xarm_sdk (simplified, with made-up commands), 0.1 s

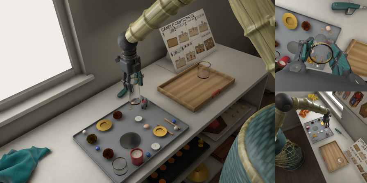R 797 -113 181, 0 -1 -100, 4 -100 1, 56. Base. Camera 3 439 876, 64 -46 -61, -63 -77 -8
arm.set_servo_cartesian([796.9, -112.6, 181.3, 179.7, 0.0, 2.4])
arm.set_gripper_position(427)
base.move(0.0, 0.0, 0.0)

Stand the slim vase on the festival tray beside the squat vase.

arm.set_servo_cartesian([796.2, -161.0, 198.0, 179.8, 0.2, 2.4])
arm.set_gripper_position(382)
base.move(-0.1, 0.0, 0.0)
